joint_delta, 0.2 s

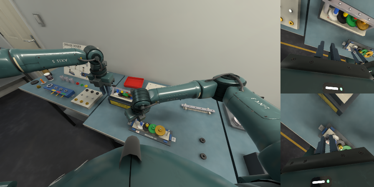R joints 79 21 -96 114 -117 79 -113, 382 0 91, 21 12 -97, 48 -88 0, 14. L joints 102 34 -106 92 -81 81 -142, 497 154 182, 0 0 -100, -30 -95 0, 21. Torso joints 431. Base. Camera 111 -6 542, 71 -5 -70, -7 -100 0

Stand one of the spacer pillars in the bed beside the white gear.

R479497481486471481500486 B500500500
